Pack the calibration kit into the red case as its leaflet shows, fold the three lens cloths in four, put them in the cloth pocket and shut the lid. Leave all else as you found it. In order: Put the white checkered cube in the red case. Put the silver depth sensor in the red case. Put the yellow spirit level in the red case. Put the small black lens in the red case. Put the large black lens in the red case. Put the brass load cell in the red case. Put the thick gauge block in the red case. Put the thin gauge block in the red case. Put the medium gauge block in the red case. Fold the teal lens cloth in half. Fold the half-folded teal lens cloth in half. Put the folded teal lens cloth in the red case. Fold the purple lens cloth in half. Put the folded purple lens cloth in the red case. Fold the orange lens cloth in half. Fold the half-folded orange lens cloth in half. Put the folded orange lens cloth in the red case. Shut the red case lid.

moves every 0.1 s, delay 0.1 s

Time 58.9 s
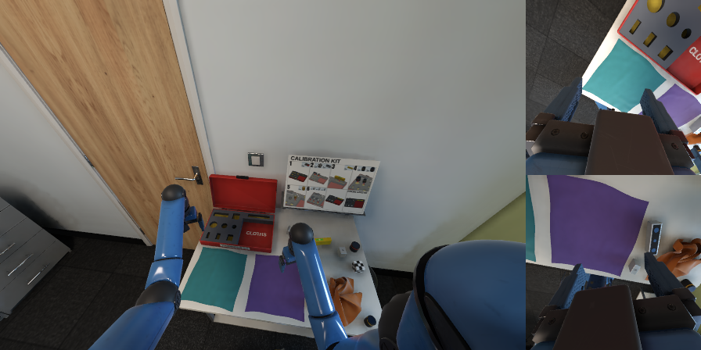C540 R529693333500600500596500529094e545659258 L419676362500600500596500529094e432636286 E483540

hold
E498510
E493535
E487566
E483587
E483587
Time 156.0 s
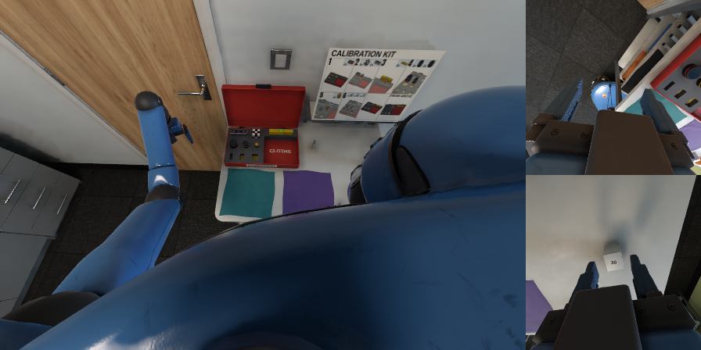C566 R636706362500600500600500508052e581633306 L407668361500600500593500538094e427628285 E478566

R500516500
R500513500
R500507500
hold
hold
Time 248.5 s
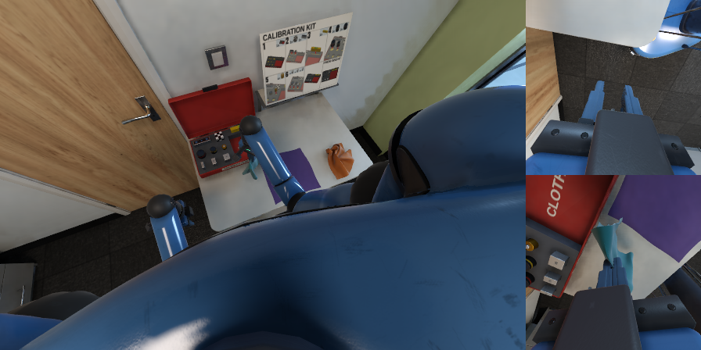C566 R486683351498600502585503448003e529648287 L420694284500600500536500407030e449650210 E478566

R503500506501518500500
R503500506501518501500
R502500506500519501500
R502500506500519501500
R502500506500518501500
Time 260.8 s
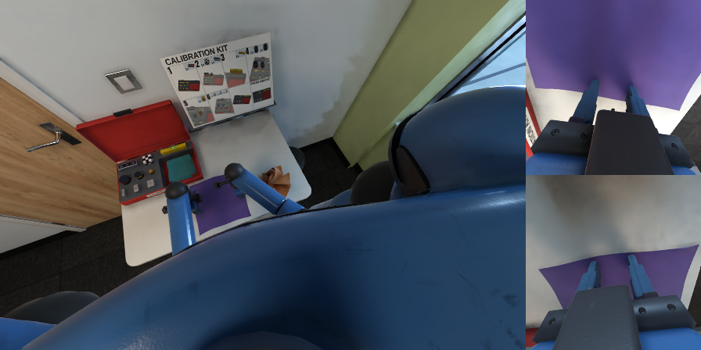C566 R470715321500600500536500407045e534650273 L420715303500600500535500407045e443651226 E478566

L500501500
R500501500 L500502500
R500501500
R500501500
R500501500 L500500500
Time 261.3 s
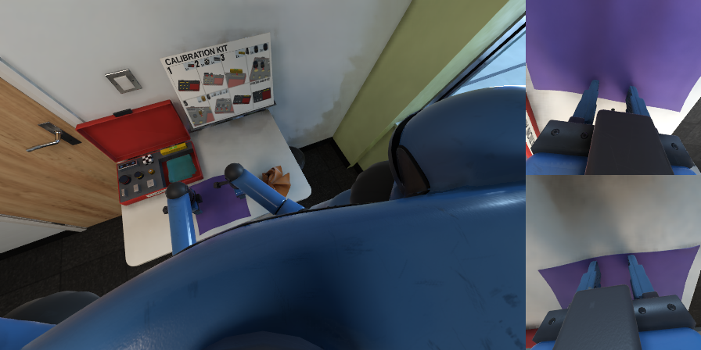C566 R470716321500600500536500407045e534650273 L420716303500600500535500407045e443651226 E478566

R500501500 L500501500
R500501500
hold
hold
R500501500500500500497 L500501500500500500497
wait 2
R500502500 L500502500
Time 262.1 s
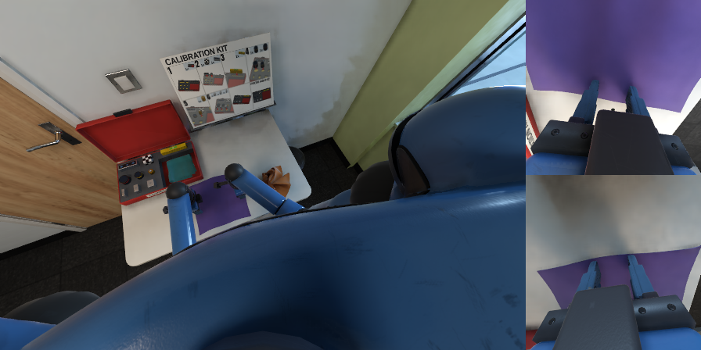C566 R470716322500600500536500407045e534650274 L420716303500600500535500407045e442651227 E478566

L500502500500500500497
hold
R500502500500500500497 L500502499500500500497
hold
R500501500500500500497 L500502500500500500497
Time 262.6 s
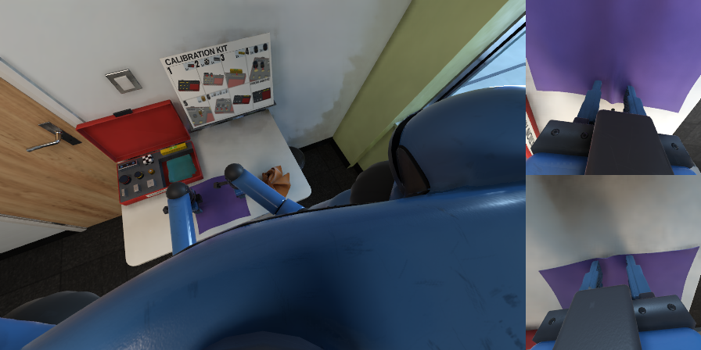C566 R470716322500600500536500407040e533650274 L420716303500600500535500407037e442651227 E478566

hold
R500502500500500500497 L500502500500500500497
hold
R500502500500500500497 L499501500500500500497
L499502500
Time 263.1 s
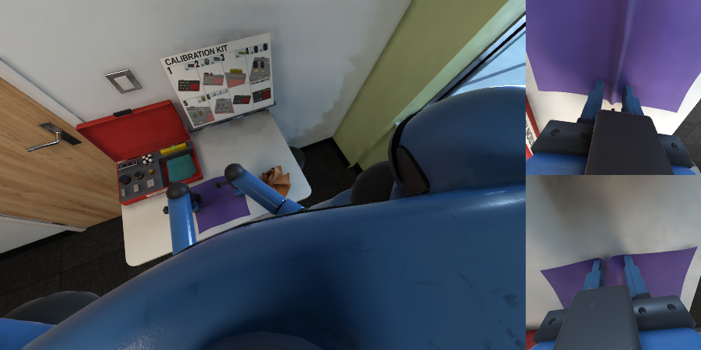C566 R470716322500600500536500407031e533650274 L420716303499600500535500406029e442651227 E478566

R500502500500500500497 L500502500500500499497
L500502500
R500502500500500500497 L500502500500500500497
hold
R501502500500500500497 L500502500500500500497
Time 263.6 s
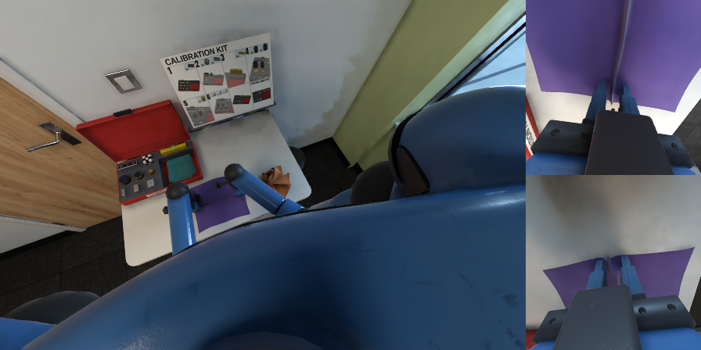C566 R470716322500600500536500407026e533650274 L420716303500600500535500406023e442651227 E478566

hold
R501502500500500500497 L500502500500500500497
hold
R500502500500500500497 L500502500500500500497
hold
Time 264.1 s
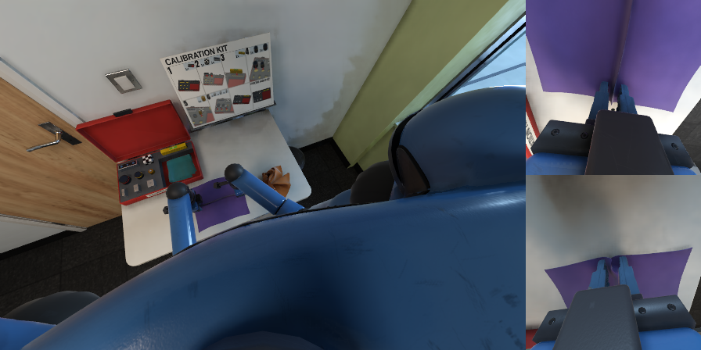C566 R470716322500600500536501407018e534650274 L420716303499600500535500406016e443651227 E478566

R501502500499500500497 L500502500500500500497
hold
R500502500500500500497 L499502500500500499497
hold
R501502500500500500497 L500502500500500500497
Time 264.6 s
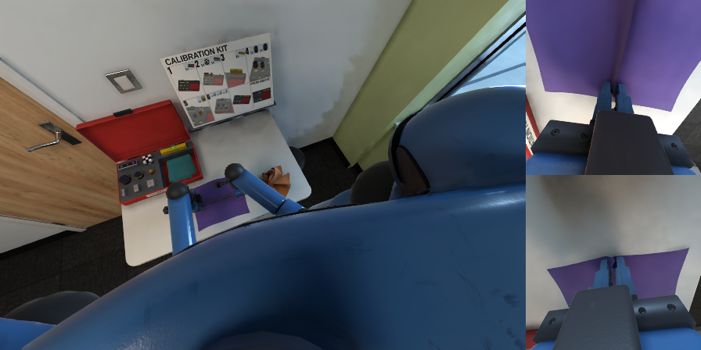C566 R470716322499600500536500407012e533650274 L420716303500600500535500407011e442651227 E478566

hold
R500502499500500499497 L500502500500500500497
R500503499
R501503500
L500503500
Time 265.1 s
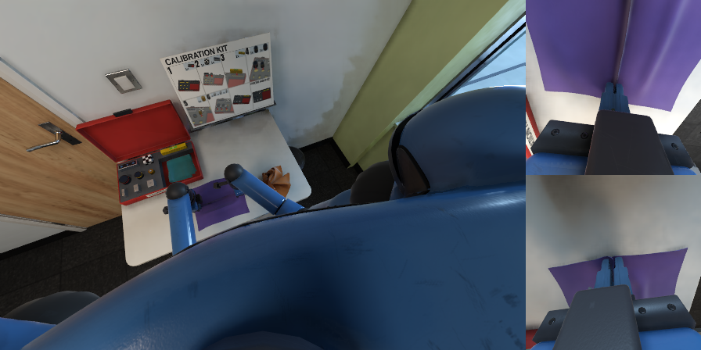C566 R470716322500600500536500407008e533650274 L420716303500600500536501407003e442651226 E478566

hold
L500503500500500500507
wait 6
R501500500 L500499501499500499506
R501496501 L500495501
R500490501 L499490501500500500500
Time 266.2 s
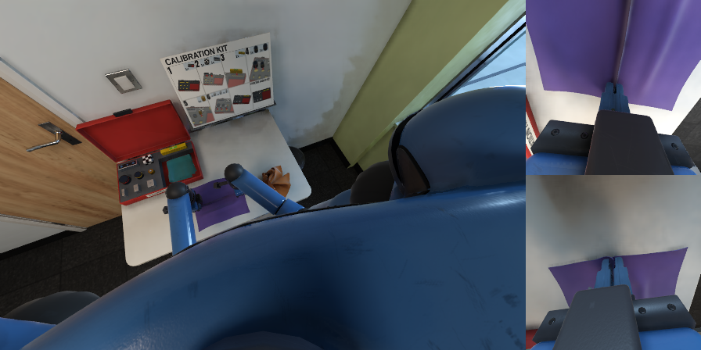C566 R470715322500600500536500407008e534650273 L420715303500600500535500407003e443651227 E478566

R499485501500500500497 L499485501
R500481501 L500481501
R500478502 L500478502
R499477503 L499477503
R498477504 L498477504
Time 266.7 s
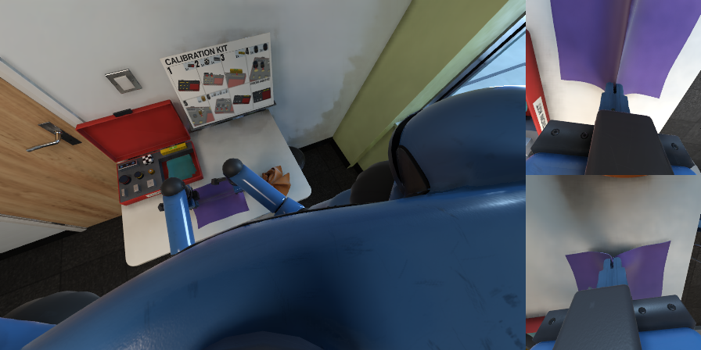C566 R470706323500600500536500407003e533650274 L419706304500600500535500406003e442651227 E478566

R497477506500500500497 L497477506
R497477509 L496478508
R496479511 L496479511500499500500
R495480512499500500506 L495480512501499500500
R494482514 L494482514500500500500
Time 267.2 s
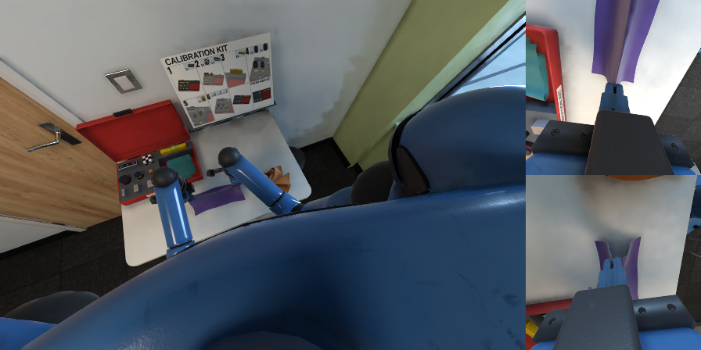C566 R468692328499600500536500407002e529649278 L417692309500600501536501407003e440651234 E478566

R494485515 L494485515
R495488514 L494488514
R495490512 L495490512
R496492509 L496492509
R498494507 L498494506
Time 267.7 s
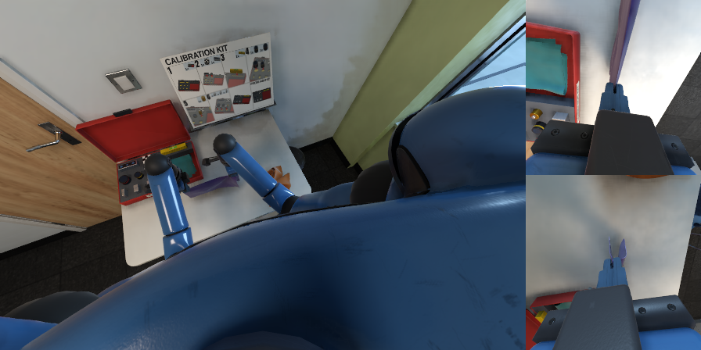C566 R465686335499600499536500407003e523647284 L414686316500600500536500407003e438650242 E478566

R499497503 L499497503
L500499501499500500500
R500500500
hold
hold
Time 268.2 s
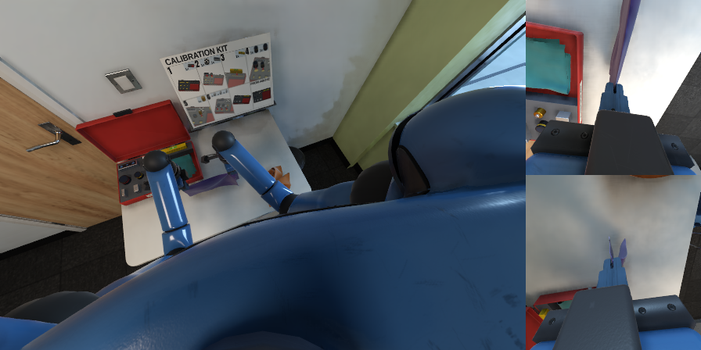C566 R464685336500600499536500407003e522647285 L414685317500600499536499407003e437649244 E478566

hold
hold
hold
hold
hold
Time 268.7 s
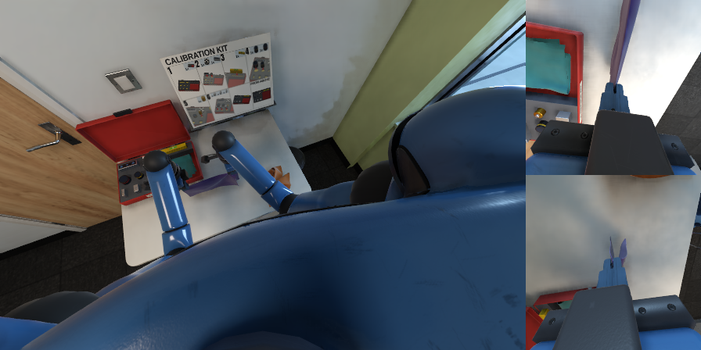C566 R464685336499600499536500407003e522647285 L414685317500600499536499407003e437649244 E478566

hold
hold
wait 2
R501502499 L500502498
R502504497 L501504497501500500500
R502506495 L502506495
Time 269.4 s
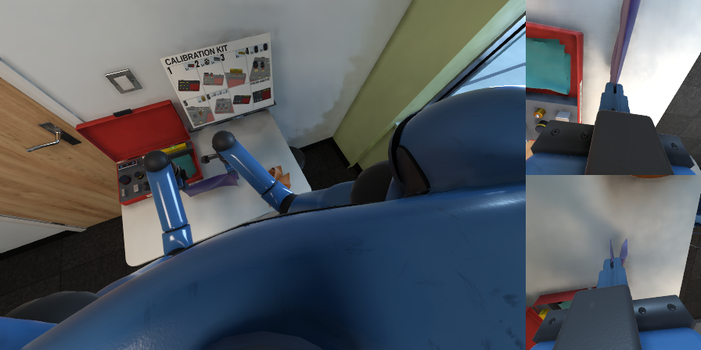C566 R465686335499600499536500407003e523647284 L414686316500600500536500407003e437649243 E478566

R503507494 L502507493
R504508492 L503508492
R504508490 L503508490
R506508487 L505508487
R507507485 L506507485
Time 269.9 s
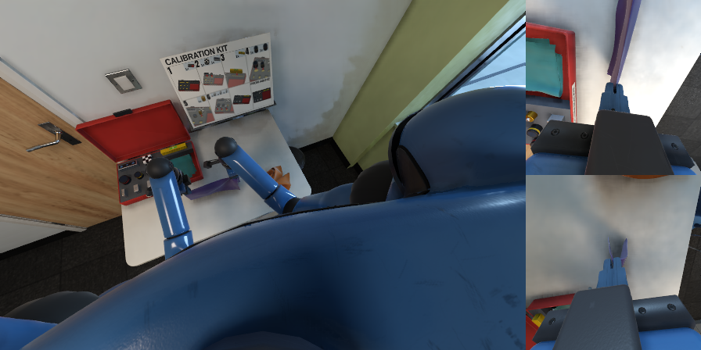C566 R466690331499600499536500407003e527649280 L416690312500600500536500407003e439650237 E478566

R507506483 L507506483
R507505482 L507505481
R508505482 L507505481
R508506482 L507506481
R508508482 L507507482
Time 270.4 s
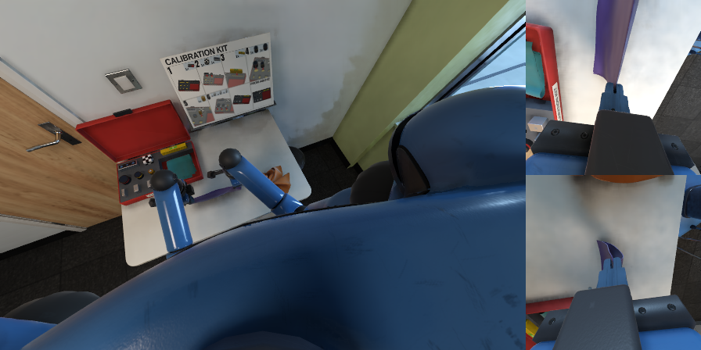C566 R470694322499600500536500407003e534650273 L420693302500600500536500407003e443651226 E478566

R508509482 L507508483499500500500
R507510483 L507510482
R507510484 L507511483
R507511484 L506511484
R506512484 L506512484
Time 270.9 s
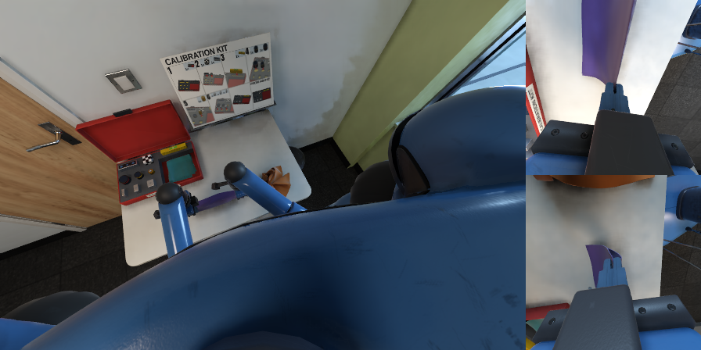C566 R474699312499600500536500407003e541651268 L424699293500600500536499407003e446651216 E478566

R506513485 L506513485
R506514486 L506514486
R505514488 L505514487
R505514489 L504514489
R504512490 L504512491
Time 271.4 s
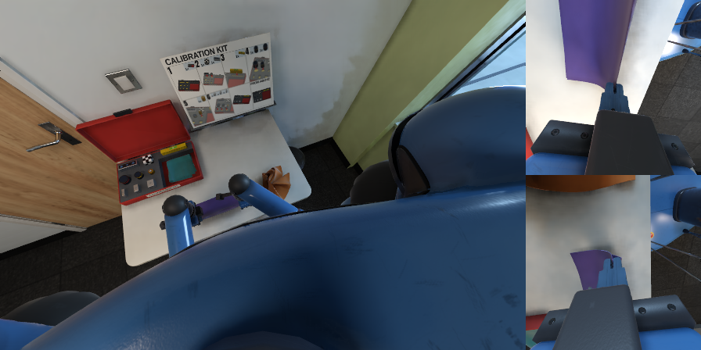C566 R477707304500600500536500407003e547651264 L427706285500600500536499407003e448649208 E478566

R504511492 L503511491
R503510494 L502510493
R502508494 L502508494
R502507495 L502506495
R502505496 L501505497
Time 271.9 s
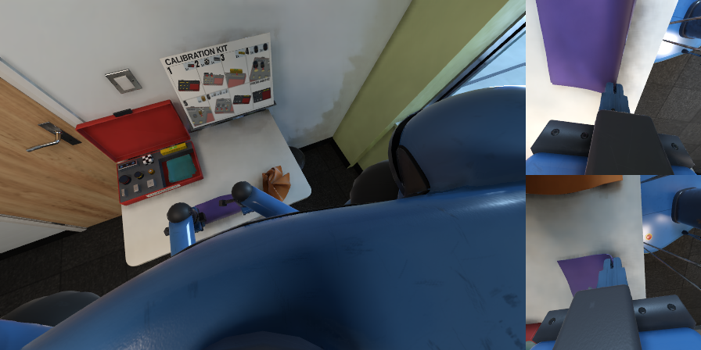C566 R479712300499600500536500407003e550651263 L428712281500600499536499407003e448648204 E478566

R501503498 L501503498
hold
hold
hold
R500499500500500500525 L499500500500500500525
hold
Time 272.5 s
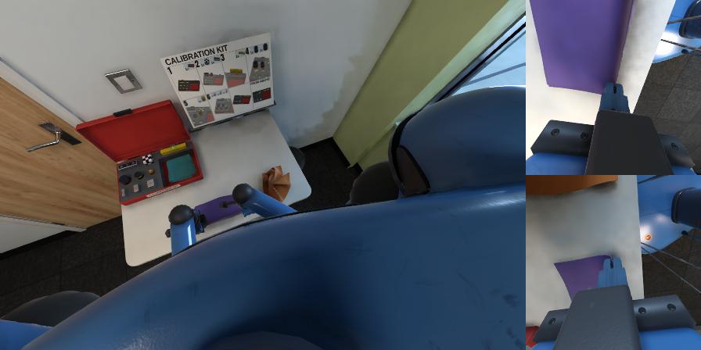C566 R479713300499600499536500407003e550651263 L429713280500600500536500407003e449648204 E478566

R501500500
hold
hold
hold
hold
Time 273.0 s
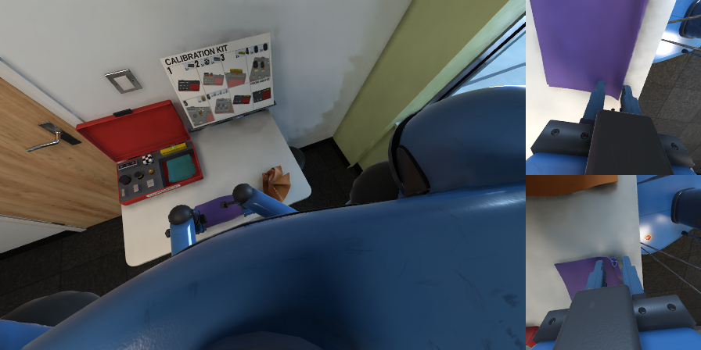C566 R479713300500600499536500407028e550651263 L428713280500600500536500407028e449648204 E478566

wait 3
R500497499 L501498499
R501494497 L501496498
R502493495 L501496498
R502492495 L501495497
R502490496 L502494496
R502489496 L502494496
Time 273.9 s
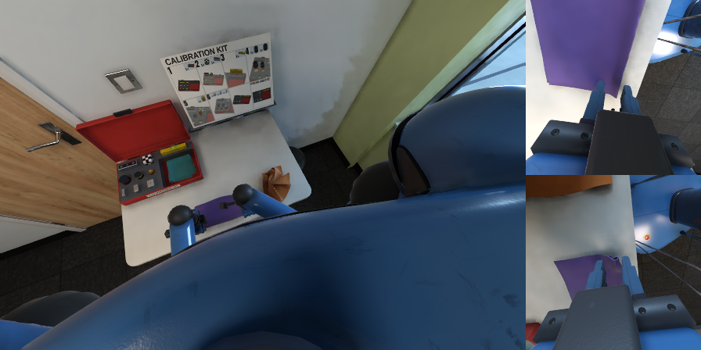C566 R480710298499600499536500407028e552651262 L429711279500600500536500407028e449648202 E478566

R501487497 L501493497
R500485499 L501491498
R501484501 L501491498
R502484502500499500500 L500490499
R504486504500497500500 L500489499
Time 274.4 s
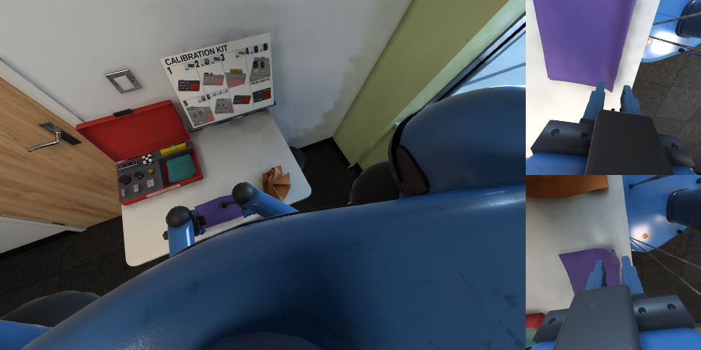C566 R481702297499600500536500407028e552650262 L430707278500600500536500407028e449647201 E478566

R506490506500494499500 L500488500
R507494507500490499500 L501487501
R507496507500486500500 L502487503
R508498508500484500500 L502490504500497500500
R510498510501483500500 L502493504500494500500
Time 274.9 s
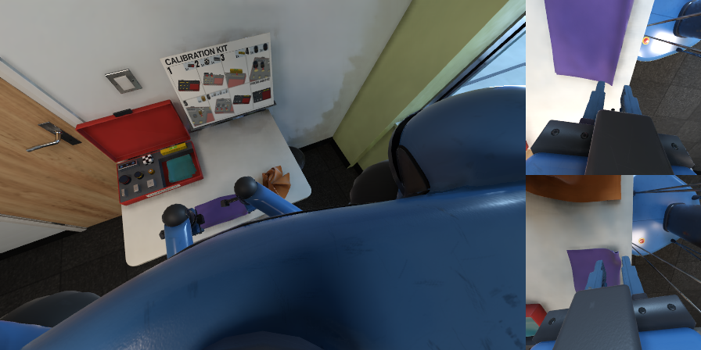C566 R484698301500600499553500415028e553650261 L430700278500600500537500407028e449647201 E478566

R512498511501483500500 L503496504500492500500
R513498512500482500500 L503497504500490500500
R513498513500481500500 L502498504500489500500
R513497513500481500500 L502499504500489500500
R513497512500481499500 L503499504500489500500
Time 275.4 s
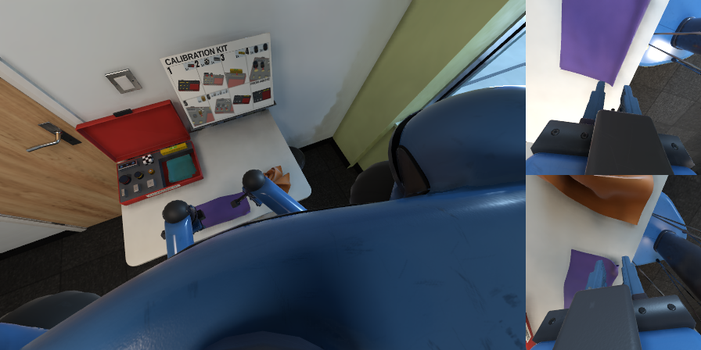C566 R491697307499600500578500438028e553650258 L431698281500600500553500415028e447648203 E478566

R513498512500481499500 L503499505500488500500
R512498513501482500500 L503499505500488500500
R512498512501482500500 L503499505500489500500
R513498512500481500500 L504499505500489500500
R513499512500481500500 L504500505500489500500
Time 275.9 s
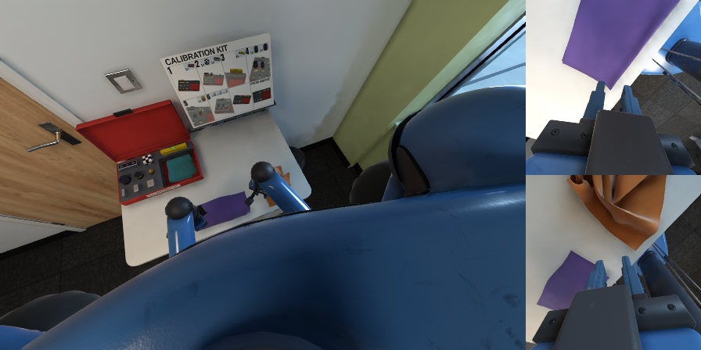C566 R498695314500600500595500470028e552650257 L433698283500600500570500429028e446649206 E478566

R512499512500481500500 L503500506500489500500
R513499511500481499500 L503499506500489499500
R513499511501481499500 L504500505500489499500
R512499511501481500500 L504500505500489500500
R512499511500481500500 L504500505500489500500
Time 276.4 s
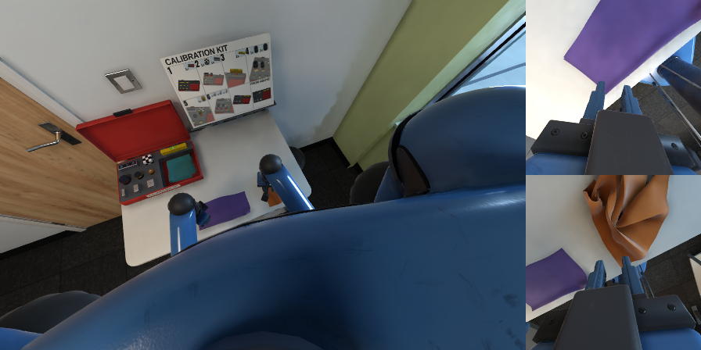C566 R504695320500600500600500502028e550650256 L435698286501600500583499444028e445649208 E478566

R512499510500481500500 L504500505500489500500
R512500510500481500500 L504501505500489500500
R512500510500481500500 L504501505500489500500
R512500510501481499500 L504501505500489500500
R513500510501481499500 L504501505500489500500
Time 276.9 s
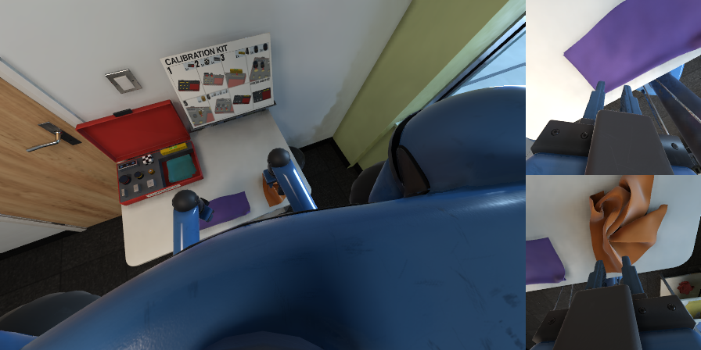C566 R512695326499600499591501541028e548650256 L437698289500600500593500465028e444650211 E478566

R513501510500481500500 L505501506500489500500
R512501509500482500500 L506501507500489500500
R511501509500482500500 L506502506500489500500
R512501509500481500500 L506503506500489500500
R512501509500481499500 L505502506500489500500
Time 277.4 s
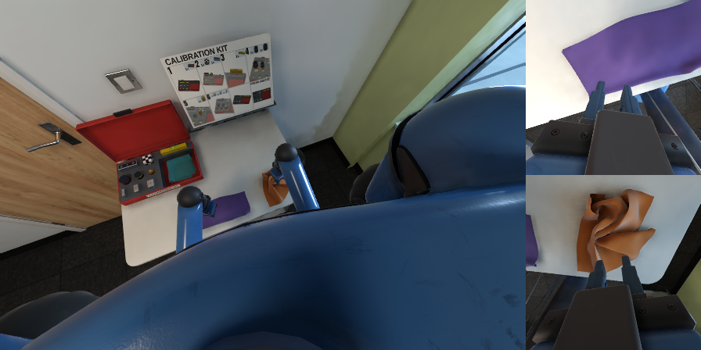C566 R518696331499600499571501571028e546651258 L440699292500600499599500485028e443650214 E478566

R512501509501481499500 L505502506500489500500
R511501508501482500500 L506502505500489500500
R511501507500483500500 L506502505500490500500
R510501507500484500500 L505503504500491500500
R509501507500485500500 L505503504500491500500
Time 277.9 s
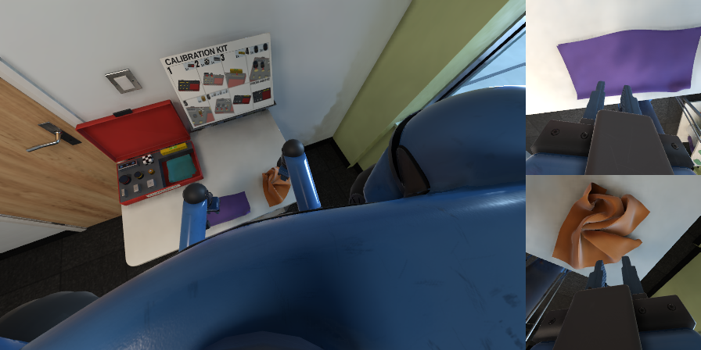C566 R525696336500600500542501591028e544651260 L443700296500600499600500506028e442651217 E478566

R509501506500486500500 L505502504501492500500
R509501506500487499500 L504502504501492500500
R508501506501488499500 L504502504500492500500
R507500505501488500500 L504502504500493500500
R507500504500489500500 L503502503500494500500
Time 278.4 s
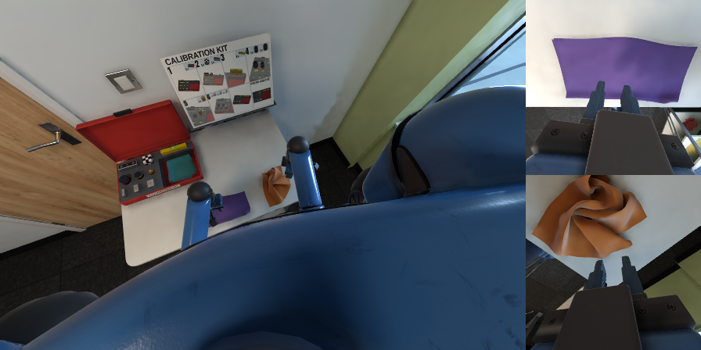C566 R529697339500600500517500598028e543651262 L446702298500600500598500522028e442651219 E478566

R506501504500490500500 L503502502500494499500
R505501504500491500500 L503501502500495499500
R505500504500492500500 L503501503500496500500
R505500503500493500500 L503501503500496500500
R504501503500494500500 L502501502500496500500
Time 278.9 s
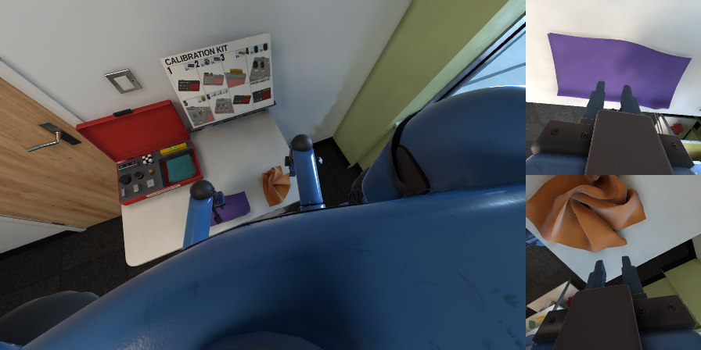C566 R533697342500600500499500600028e543651264 L448703300500600500595500531028e442651220 E478566

R504500503500494500500 L502501501500496500500
R503500502500495500500 L501501501500497500500
L501500501
hold
hold
